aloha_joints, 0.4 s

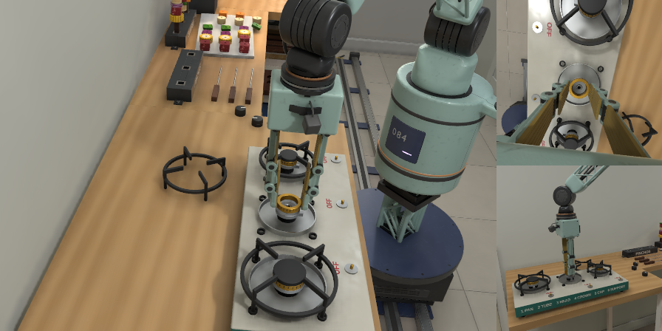R joints -13 38 92 0 50 -35, 833 192 120, 0 0 -100, 74 -67 0, 46. Torso joints 28. Base. Camera 1414 718 743, -54 -61 -59, -78 62 7
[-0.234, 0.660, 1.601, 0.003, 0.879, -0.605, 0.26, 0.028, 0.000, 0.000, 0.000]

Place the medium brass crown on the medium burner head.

[-0.233, 0.664, 1.601, 0.003, 0.876, -0.607, 0.22, 0.028, 0.000, 0.000, 0.000]
